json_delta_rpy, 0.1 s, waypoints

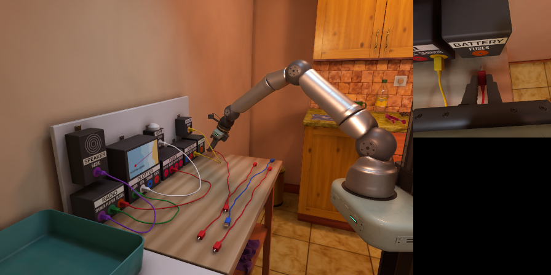R 589 -458 41, 46 -19 -87, -38 -92 0, 14. Base. Camera 569 856 454, 3 -96 -26, -100 -3 -1

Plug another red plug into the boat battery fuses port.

{"arm": {"position": {"x": 14.7, "y": -5.1, "z": -0.7}, "grip": 0.00}, "base": {"forward": -0.1, "left": 0.1, "turn_left": 0.0}}
